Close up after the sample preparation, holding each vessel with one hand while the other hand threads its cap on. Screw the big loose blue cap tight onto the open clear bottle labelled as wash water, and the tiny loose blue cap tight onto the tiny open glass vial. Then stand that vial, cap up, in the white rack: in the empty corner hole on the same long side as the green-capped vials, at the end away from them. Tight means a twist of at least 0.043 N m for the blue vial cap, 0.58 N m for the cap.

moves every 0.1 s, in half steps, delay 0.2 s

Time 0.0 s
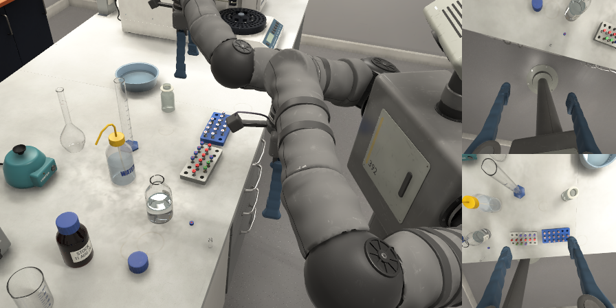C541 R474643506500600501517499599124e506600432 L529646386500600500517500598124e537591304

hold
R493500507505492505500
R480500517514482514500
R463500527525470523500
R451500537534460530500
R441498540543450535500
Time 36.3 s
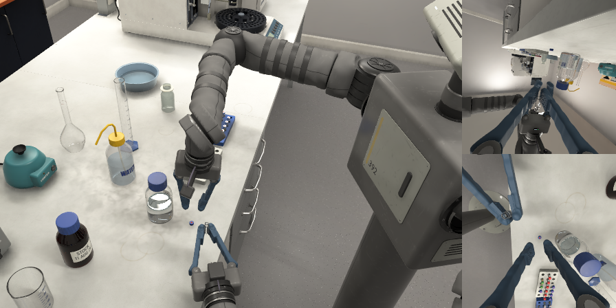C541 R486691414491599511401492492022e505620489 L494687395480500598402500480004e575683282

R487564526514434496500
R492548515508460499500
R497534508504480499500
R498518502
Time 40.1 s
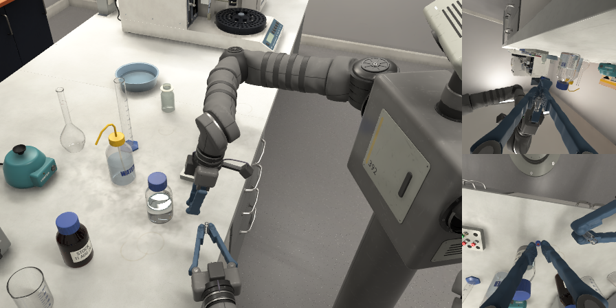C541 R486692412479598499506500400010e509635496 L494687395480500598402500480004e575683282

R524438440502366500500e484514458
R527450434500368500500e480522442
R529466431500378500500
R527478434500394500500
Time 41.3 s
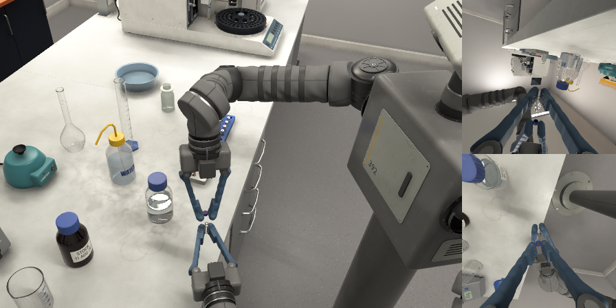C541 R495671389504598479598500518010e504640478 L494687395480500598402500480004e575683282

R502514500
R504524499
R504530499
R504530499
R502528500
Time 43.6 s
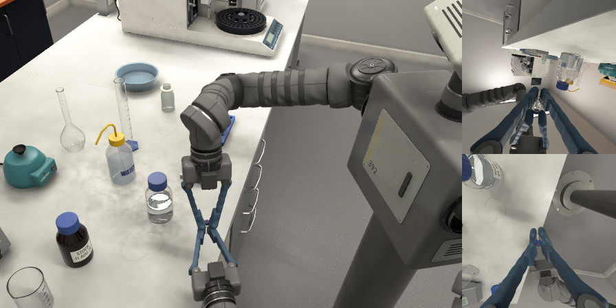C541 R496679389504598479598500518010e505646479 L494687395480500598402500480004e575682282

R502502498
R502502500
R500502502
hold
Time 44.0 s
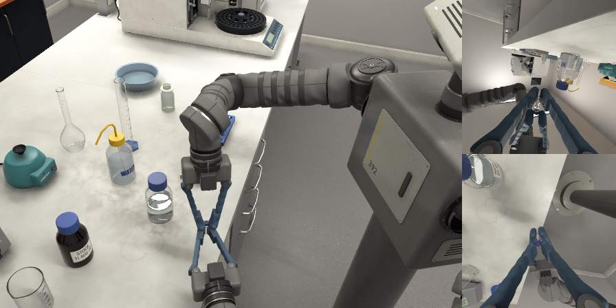C541 R496679388504598479598500518010e505646478 L494687395480500598402500480004e575683282

hold
hold
R498502500500504502500
R498502498500522500500
R496502499500546500500
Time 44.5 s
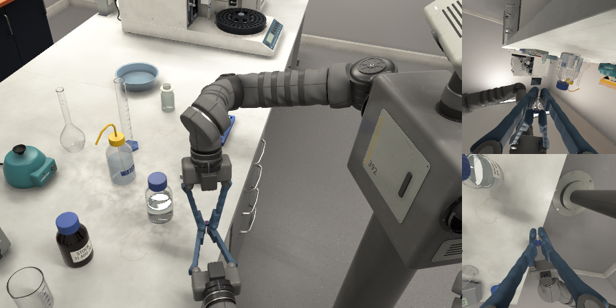C541 R496680388504598479598500518010e505646479 L494687395480500598402500480004e575683282

R492500499500576500500e497480510
R490500501500600500500e495468511
R490500503500614500500e493456507
R491500505500620500500e490444501
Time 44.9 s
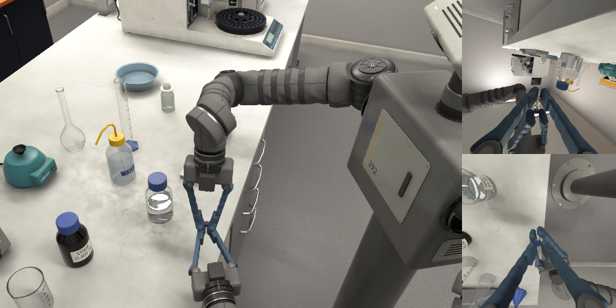C541 R495680388497598479599500488009e505644480 L494687395480500598402500480004e575683282

R491502507498622500500
R493502507498622498500
R495502509498622498500
R497502508500622498500
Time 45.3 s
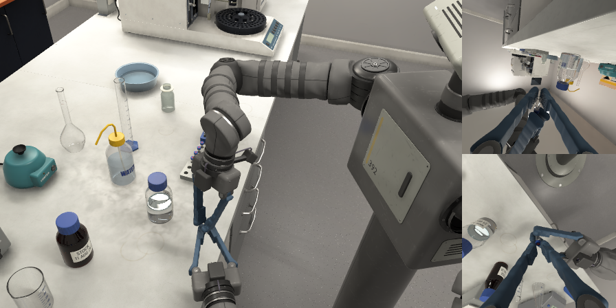C541 R493680389484598486568500426009e503636480 L494687395480500598402500480004e575683282

R499502510500622498500
R501502510500622498500e494422458
R503502510498622500500e498426458
R505502509500622500500e500428456
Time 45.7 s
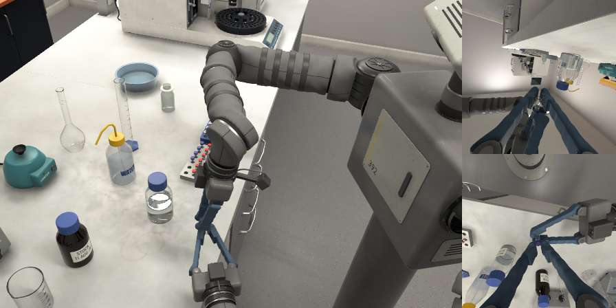C541 R493680391479598500502500400009e501622475 L494687395480500598402500480004e575683282

R507502507500622500500
R509502507500622498500
R509502505498622500500
R511502505498620500500
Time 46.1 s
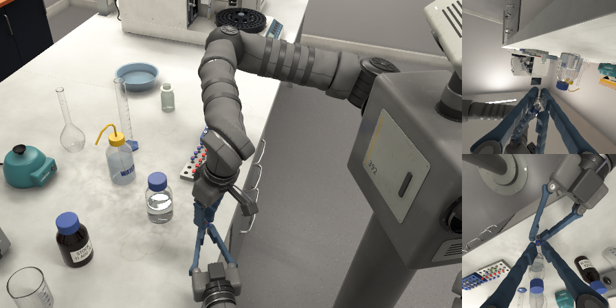C541 R493680393483598513442500418009e501609468 L494687395480500598402500480004e575683282

R512502502498620500500
R512502500500620500500
R512502498500622498500
R511502494500622498500
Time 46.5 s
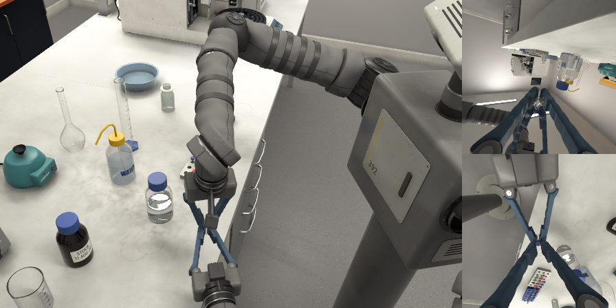C541 R495680394497598521401500485009e503598462 L494687395480500598402500480004e575683282

R511502492498622500500
R511502492498622500500
R509502491498620500500
R507502491498620498500e505490525
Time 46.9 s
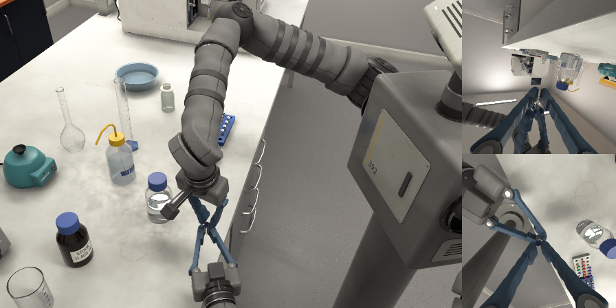C541 R497680393511598518416500555009e505591460 L494687395480500598402500480004e575683282

R505502489500620498500e502498532
R505502489500618498500e498512543
R503502490500600500500e499510538
R501502492498576500500e502502530
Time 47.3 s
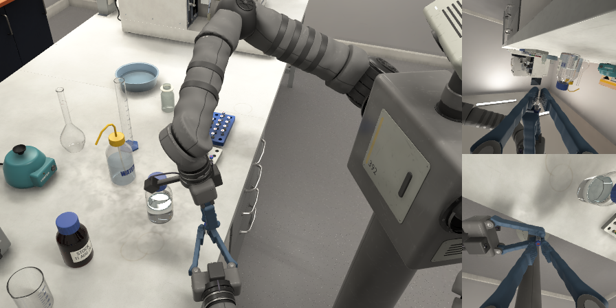C541 R498680392519598508465500594009e507587463 L494687395480500598402500480003e575683282

R501502494498544500500e502498518
hold
hold
hold
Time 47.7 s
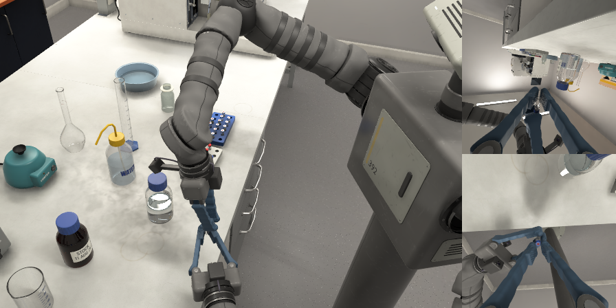C541 R498680391520598497516500599009e507588468 L494687395480500598402500480003e575683282

hold
R500500500500498498515
hold
hold
hold
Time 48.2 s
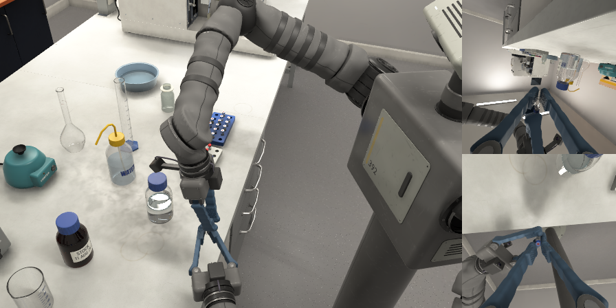C541 R498680391520598497517500599009e507588468 L494687395480500598402500480003e575683282

hold
hold
R500502500498490502500
R498502502499470504500
R497502505499442508500
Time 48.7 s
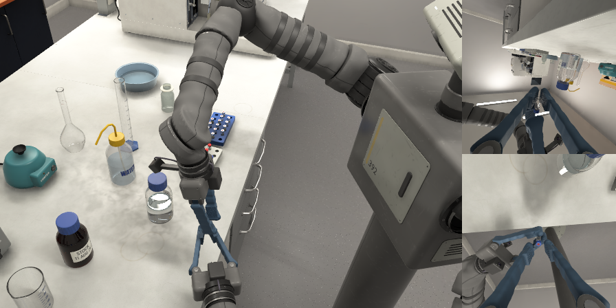C541 R498680391521598497516500599024e507588468 L494687395480500598402500480003e575683282

R497502506500418512500
R495502507498400514500
R493504505496392515500
R490504503494390513500
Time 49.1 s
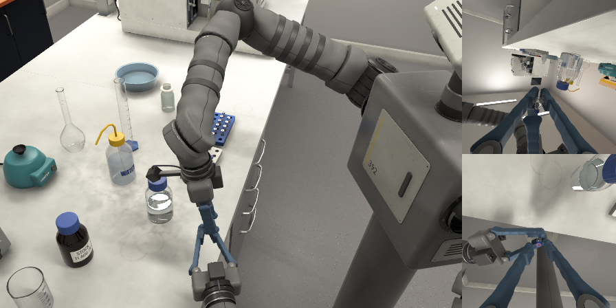C541 R497680391517598501488501599024e506590467 L494687395480500598402500480003e575683282

R490502501493388511500
R492502499491388509500
R494502497489388508500
R495502497489400506500
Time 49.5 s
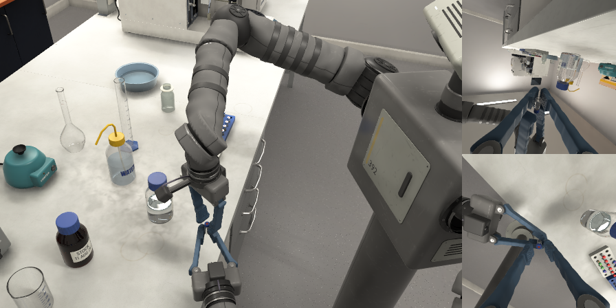C541 R496681392506600506425500566024e504596468 L494687395480500598402500480003e575683282

R495500497491420505500
R498500498492446503476
hold
hold
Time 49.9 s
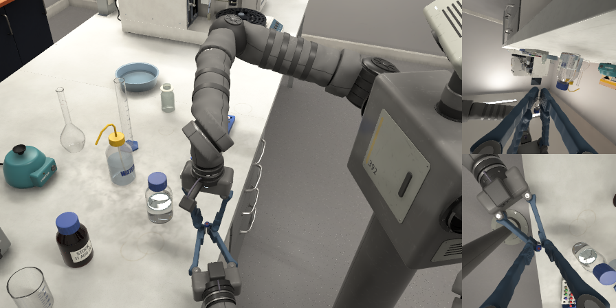C541 R495681391500600501401500515024e503604473 L494687395480500598402500480003e575683282

R500500498500498500500
hold
hold
R500500500
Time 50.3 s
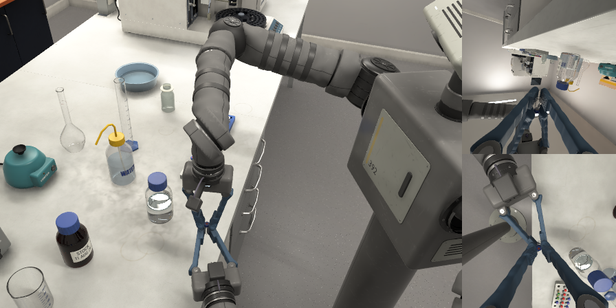C541 R495681391500600500400500507010e503606474 L494687395480500598402500480003e575683282

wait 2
R500500500500524500500
R500500500500550500500
R500500500500584500500
R500500500500608500500
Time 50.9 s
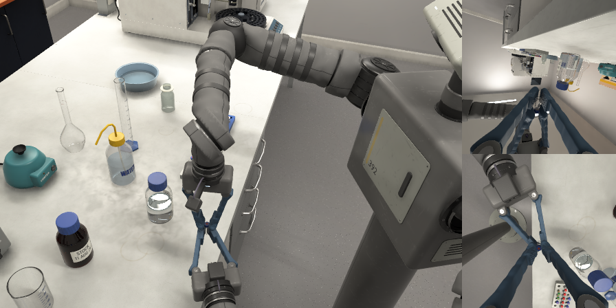C541 R495681391500600500400500510010e503605474 L494687395480500598402500480003e575683282

R500500498500622500500
R500500498500626500500
R500500498498628498500
R500500500498626498500
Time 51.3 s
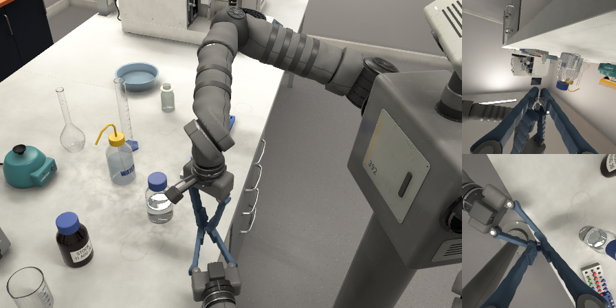C541 R495681391500600500422500562010e504598472 L494687395480500598402500480003e575683282

R500500500498606500500
R500500500500580500500
R500500500500546500500
hold
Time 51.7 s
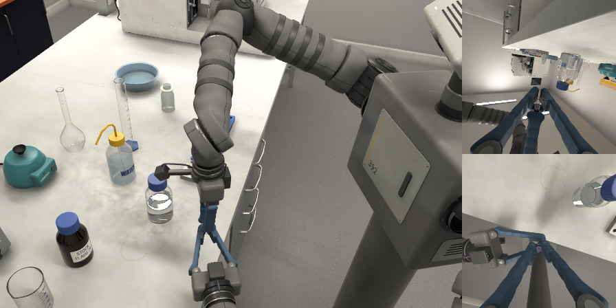C541 R495681391500600500476500597010e507589470 L494687395480500598402500480003e575683282

R500500500500508500500
hold
hold
hold
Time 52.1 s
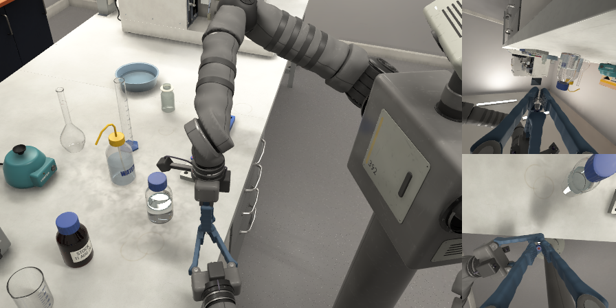C541 R495681391500600500503500600010e508587469 L494687395480500598402500480003e575682282

R500502500500538500500
R500502500498570498500
R500502500500568500500
R500504502500540500500
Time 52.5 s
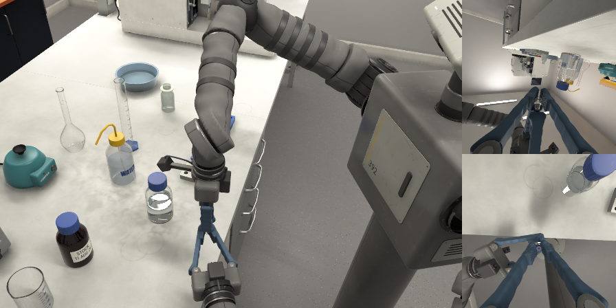C541 R495681391500600500508500600008e508586468 L494687395480500598402500480003e575682282

hold
hold
hold
hold
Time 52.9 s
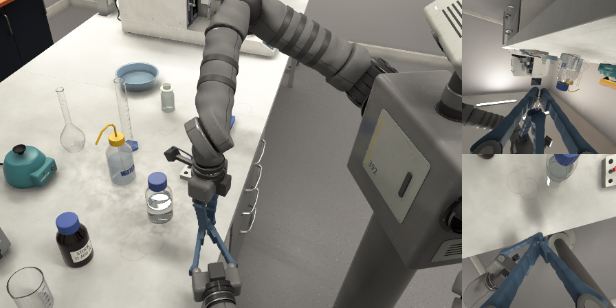C541 R495680391500600500537500593000e510582467 L494688395480500598402500480003e575683282

R500500500 L500500500
hold
hold
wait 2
R500502500500500500524
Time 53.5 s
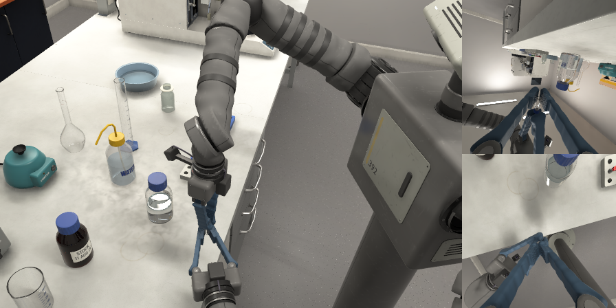C541 R495680391500600500538500593000e510582467 L494688395480500598402500480003e575683283

hold
hold
hold
hold
hold
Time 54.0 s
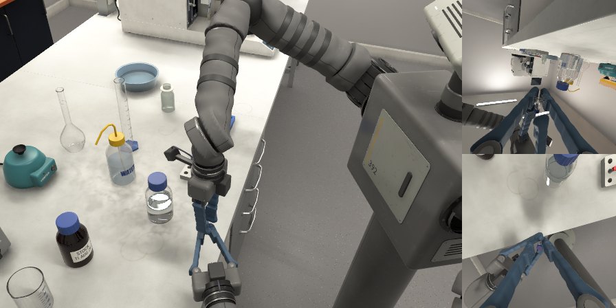C541 R495680391500600500538500593024e510582466 L494688395480500598402500480003e575683283

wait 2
R500502500500478500500
R500504500500454498500
R500508502500430500500
R500508500500420500500
R500508500500420500500
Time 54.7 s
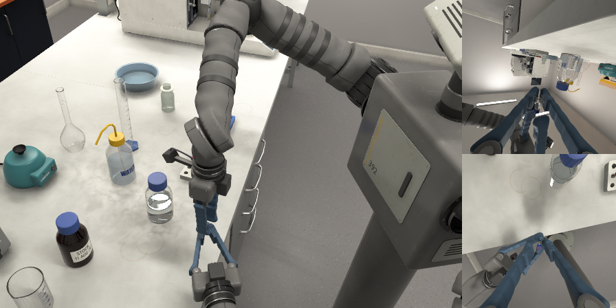C541 R495681391500600500527500596024e509584467 L494688395480500598402500480003e575683283

R500508500500430500476
R500506500500452500500
hold
hold
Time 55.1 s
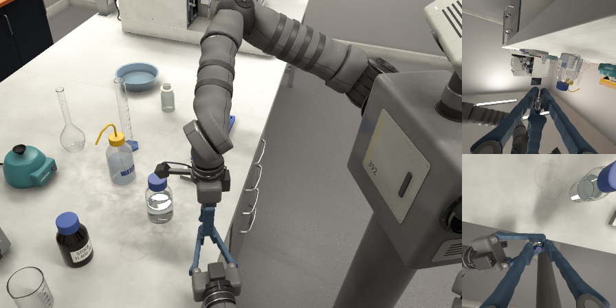C541 R495682391500600500487500599024e506590470 L494688395480500598402500480003e575683283

hold
hold
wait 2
R500500500500530500500
R500500500500558500500
